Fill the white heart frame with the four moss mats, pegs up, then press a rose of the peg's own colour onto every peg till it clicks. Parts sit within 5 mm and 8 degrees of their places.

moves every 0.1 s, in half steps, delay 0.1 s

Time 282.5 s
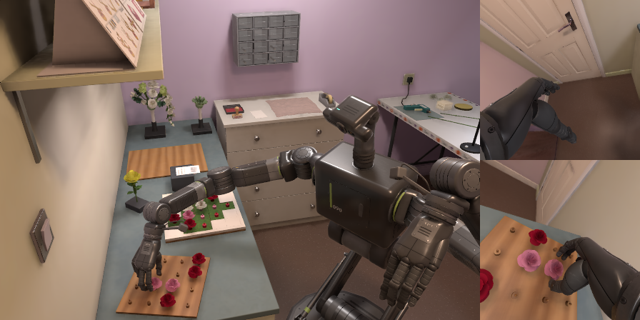C527 R422728474500600500471500404053t515513624i524581626m507581626r491540566l479539559e477683557 L574635382500600500575500567096t515512623i521394624m504394625r487393622l472396602e641646388

R502510501
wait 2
Rt500503500i500497500m500497500
Rt500505500i500495500m500494500
Rt500505500i500495500
Rt500504500i500494500m500494500
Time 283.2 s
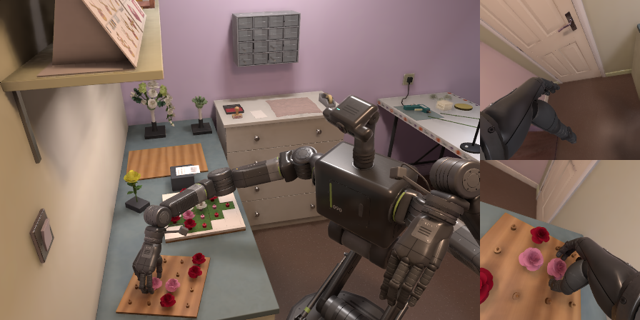C527 R422730474500600500471500404048t515515624i524578626m507578626r491540566l479539559e477684556 L574635382500600500575500567096t515512623i521394624m504394625r487393622l472396602e641646388

Rt500499500i500494500m500494500
Rt500502500i500498500m500498499
Rt501510499i499497499m500496498r499500498l500500499
Rt501518497i499495499m499494498r500500497l500500497
Rt501519497i499493499m499493498r500500497l501500497
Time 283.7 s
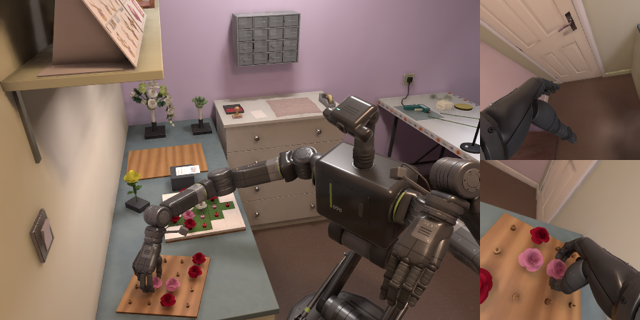C527 R422730474500600500471500404043t515516625i524574626m507574626r491540566l479539559e477684556 L574635382500600500575500567096t515512623i521394624m504394625r487393622l472396602e641646388

Rt501518496i499490498m500491497r500500497
Rm500490497r500500497l501501498
Rr500500497l500500498
Rr500500497l500500498
Rr500500497l500500498
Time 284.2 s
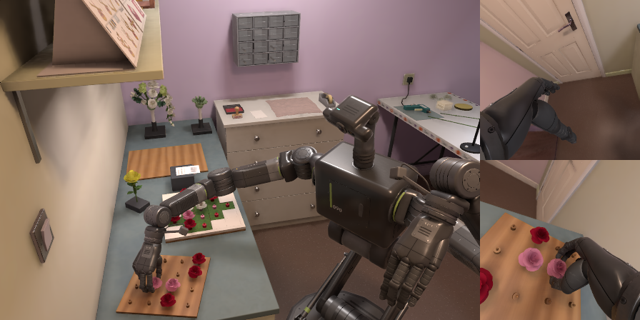C527 R422730474500600500471500404040t515518624i523574625m506574625r490540561l479540555e477684556 L574635382500600500575500567096t515512623i521394624m504394625r487393622l472396602e641646388

hold
Rt501518497r500501498l500501498
hold
hold
Rr499501499l500501499
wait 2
R502496501m500491498r500502499
hold
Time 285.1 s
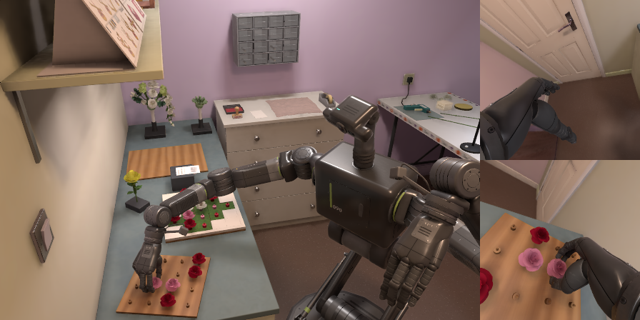C527 R422730474500600500471500404040t515518624i523574625m506574625r490541557l478542551e477684556 L574635382500600500575500567096t515512623i521394624m504394625r487393622l472396602e641646388

hold
R502482501
R502460501
R503430504
R507414513500502500500
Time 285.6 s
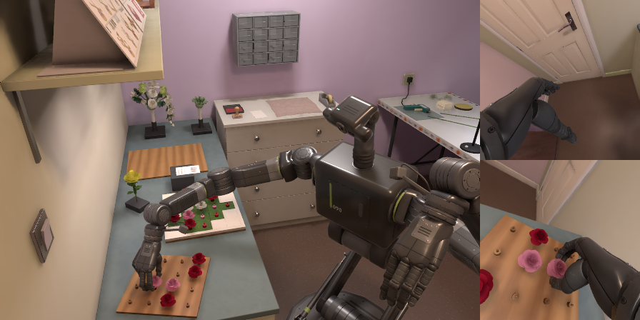C527 R422727474500600500471500404040t515518624i524574625m506574626r490543556l478542551e477683557 L574635382500600500575500567096t515512623i521394624m504394625r487393622l472396602e641646388

R516426542500504500500e498468546
R527448576500504500500e506476582
R534476602499506497500e518484607
R536490607499506497500
R536498607501506498500
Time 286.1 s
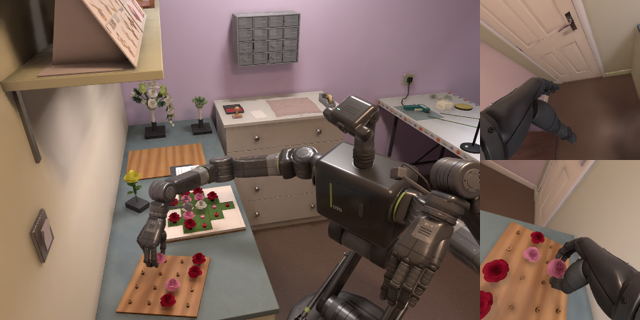C527 R427712486499600500468500405040t515518624i524574625m506574626r490543556l478542551e478676571 L574635382500600500575500567096t515512623i521394624m504394625r487393622l472396602e642646388

R538500607500504500500
R538498607500506500500
R538498607500506500500
R536498606501506498500
R536498607501506498500
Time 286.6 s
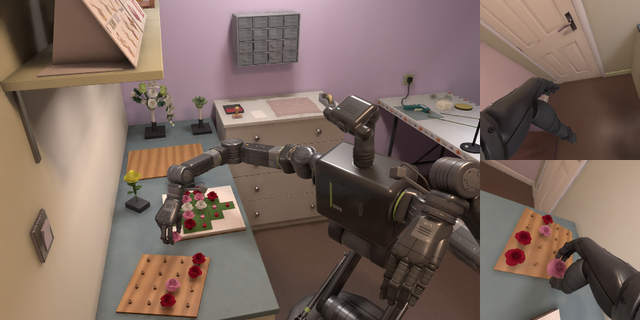C527 R436712513499600500463500407040t515518624i524574625m506574626r490543556l478542551e489670598 L574635382500600500575500567096t515512623i521394624m504394625r487393622l472396602e642646388

R536498607
R537498608500506500500
R538496607500506500500e577436559
R538496607500506500500e579446551
R536498606500506500500
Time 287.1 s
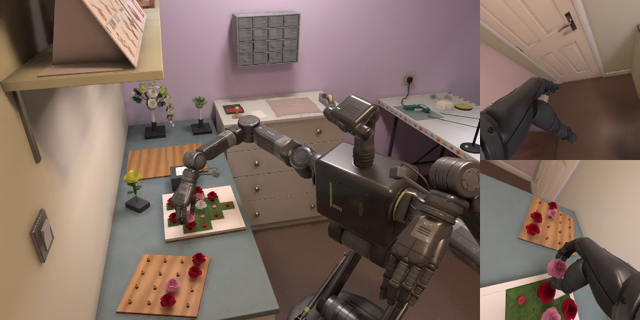C527 R445712540499600500458500409040t515518624i524574625m506574626r490543556l478542551e508654617 L574635382500600500575500567096t515512623i521394624m504394625r487393622l472396602e641646388

R535502605501506498500
R534518598501506498500
R529536581
R518550551500502500500
R508548520500502500500
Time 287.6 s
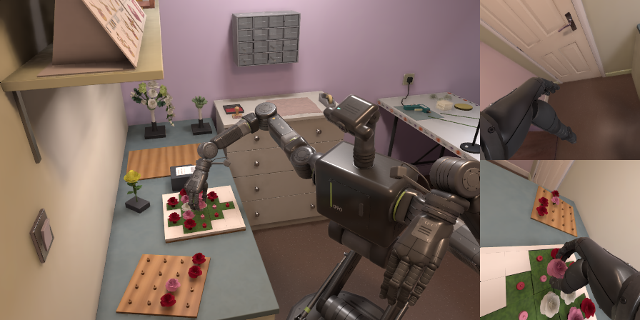C527 R453715563500600500454500411040t515518624i524574625m506574626r490543556l478542551e526645626 L575635383500600500575500567096t515512623i521394624m504394625r487393622l472396602e641646388

R501532503
hold
Rt500518496
hold
R501498498
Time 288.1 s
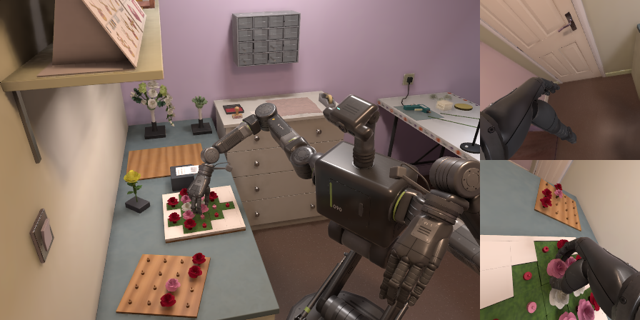C527 R455723567500600500453500412040t515518624i524574625m506574626r490543556l478542551e526646626 L574635383500600500575500567096t515512623i521394624m504394625r487393622l472396602e641646388

hold
hold
R499498497
hold
R499498497
hold
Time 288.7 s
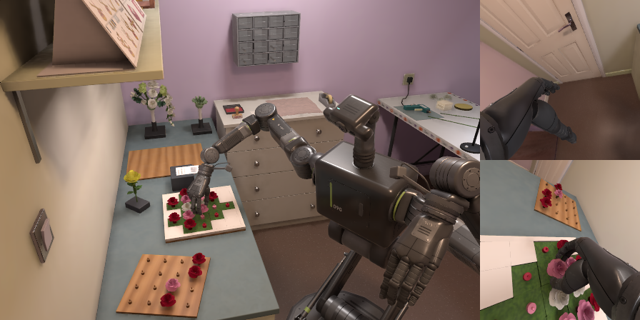C527 R454723567500600500453500412040t514519624i524574625m506574626r490543556l478542551e526646626 L574635383500600500575500567096t515512623i521394624m504394625r487393622l472396602e641646388

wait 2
R502504496
R503510495
R502516496
R501516498
R501518498
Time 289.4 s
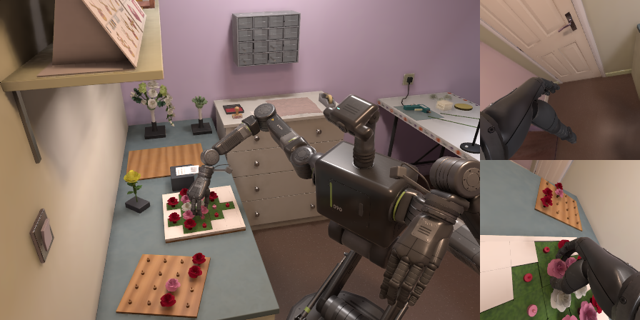C527 R454725566500600500453500412040t514519624i524574625m506574626r490543556l478542551e525647626 L574635383500600500575500567096t515512623i521394624m504394625r487393622l472396602e641646388

R501516498
R500510500
Rt502518497
hold
hold
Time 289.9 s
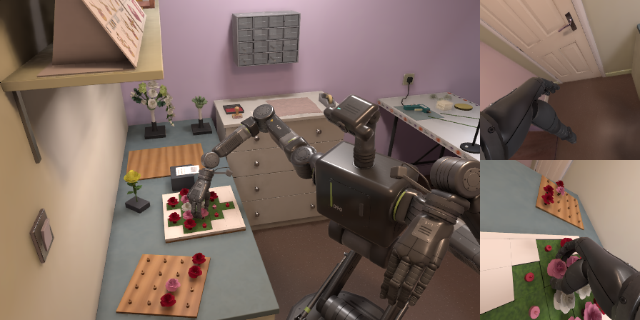C527 R454728566499600500453499412040t514518624i524574625m506574625r490543556l478542551e524648625 L575635382500600500575500567096t515512623i521394624m504394625r487393622l472396602e641646388

R500502500t501509499i500496500m500495499
R503498499t500501500i500501500m500500501
R503488499t500499500m500501500
R502480501i500501500m500501500
R500482500
hold
Rt500501500m500501500r500499502l500499501
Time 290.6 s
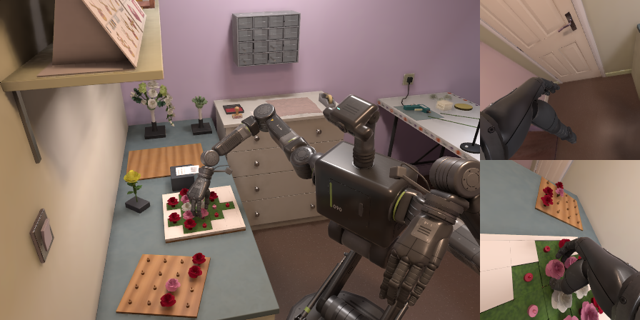C527 R454725566500600500453500412044t514516624i524575625m506575626r490543556l478542551e525647625 L574635383500600500575500567096t515512623i521394624m504394625r487393622l472396602e641646388

Rt501504500i500497500m500496500r500497510l501497509
Rt501506500i500495500m500494500
Ri500495500
Rt501500500i500494500m500499499
Rt501508499i499496499m500495498l500501499
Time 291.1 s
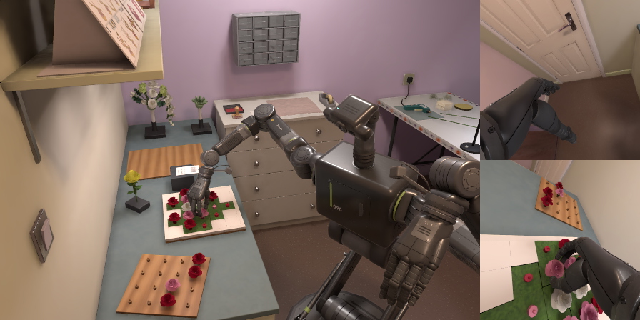C527 R454725566500600500453500412037t515519625i524571626m506571626r490540566l479539560e524647625 L574635383500600500575500567096t515512623i521394624m504394625r487393622l472396602e641646388

Ri499498499r500501498
Rt501510498i499498499l500500498
Ri500497499r500501498l500500498
Rt501508499r500500498
R500506500
R500514500
R500520500
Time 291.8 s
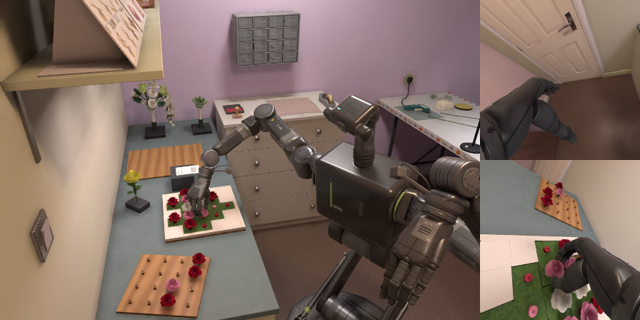C527 R454725566499600500453499412035t515520624i524570625m507570625r490541563l478539557e524647626 L575635383500600500575500567096t515512623i521394624m504394625r487393622l472396602e641646388

R502526501
R502532501i499497500
R502538501m500496500
hold
R501536503
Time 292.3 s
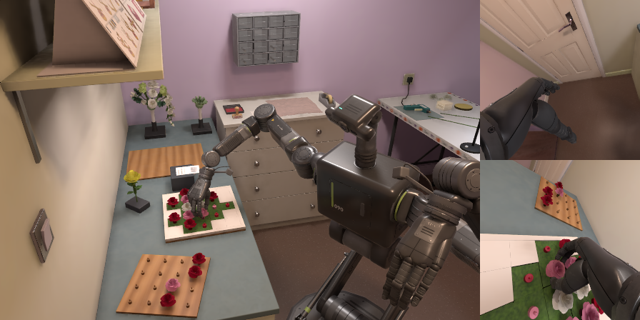C527 R454727566498600500453499412038t514517624i524571625m507571625r490541562l478539557e524647625 L576635382500600500575500567096t515512623i521394624m504394625r487393622l472396602e642646388

hold
Rt501515498i499495499m500494499l501500499
hold
Rt501508499i500497500m500496500
R501522503t500499500i500500501m500500501l499500501
Rt500499500i500501500m500501500
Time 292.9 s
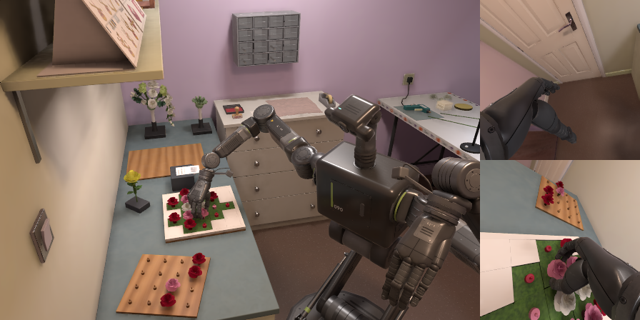C527 R454728566498600499453498412040t515516625i524571625m507571624r490541562l479539556e523648625 L575635382500600500575500567096t515512623i521394624m504394625r487393622l472396602e641646388

Rt500498500i500501500m500501500
Rt500496500i500507500m500506500r500500501
Rt500492500i500512500m500512501r500500502l501500501
Rt500495500l501500502
Rr500500502
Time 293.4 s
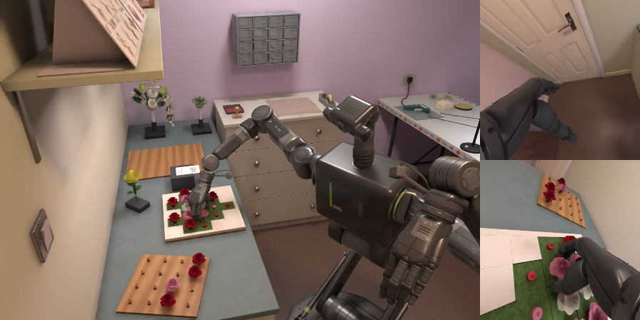C527 R454731566500600500453500412052t515511625i524579626m507578625r490541563l478539557e523649625 L574635383500600500575500567096t515512623i521394624m504394625r487393622l472396602e641646388

Ri499502500r500500502
hold
R500492500m499501500
R500482500m499502500
R500474500m500501500
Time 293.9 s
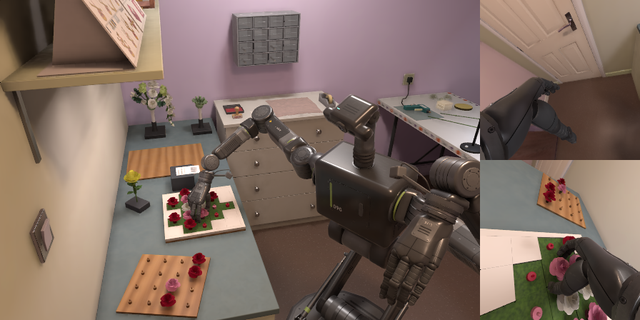C527 R454730566500600500453500412061t515508624i523584625m506584625r490541566l479539559e523648625 L574635383500600500575500567096t515512623i521394624m504394625r487393622l472396602e641646388

R503470499
R503464499
R501458498
R500452500
R501452498
